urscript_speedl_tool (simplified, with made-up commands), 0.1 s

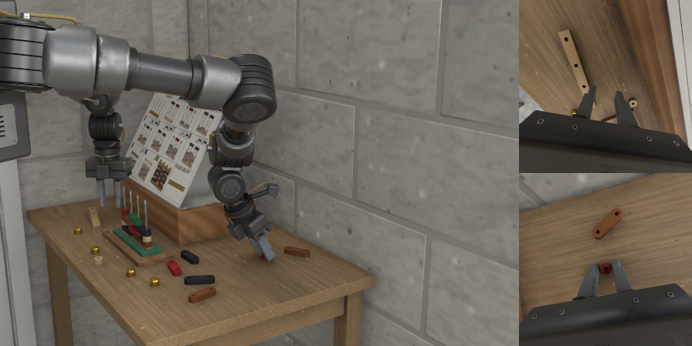R 10 572 1398, 40 88 25, 53 0 -85, 26. L -401 533 1660, 0 100 0, 99 0 -13, 34. Camera 589, 0 26 96, 100 1 0

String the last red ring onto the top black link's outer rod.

right: speedl(in_tool([0.000, 0.000, 0.000, 0.00, 0.00, 0.00]), a=5)
right: rq_move(234)
left: speedl(in_tool([0.000, 0.000, 0.000, 0.00, 0.00, 0.00]), a=5)
left: rq_move(177)
